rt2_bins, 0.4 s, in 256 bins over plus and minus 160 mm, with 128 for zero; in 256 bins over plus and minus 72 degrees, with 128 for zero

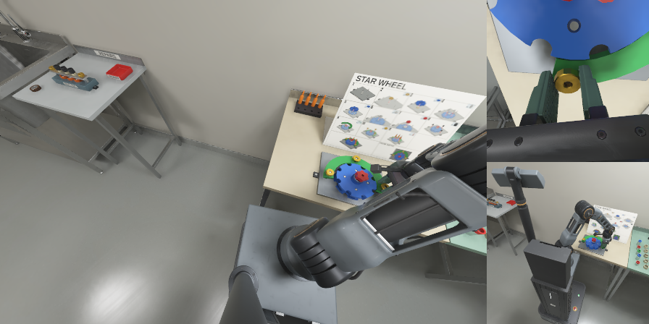R 338 -290 64, 0 0 -100, 99 16 0, 27. Base. Head 12 60. Camera 5 180 638, 49 10 -87, 21 -98 0

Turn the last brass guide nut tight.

0 128 128 128 128 128 43 255 128 128 128 128 128
